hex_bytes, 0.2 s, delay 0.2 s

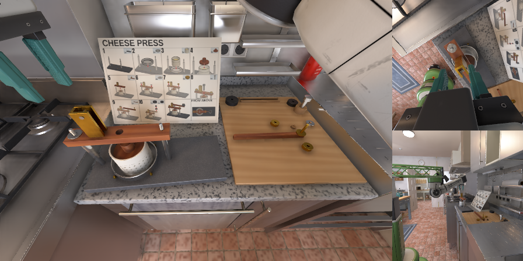R -255 128 219, -1 100 1, 30 0 95, 44. Base. Head -14 48. Camera 410, 0 74 67, 100 0 0

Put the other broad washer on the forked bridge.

60894887581980A863894800800800800800
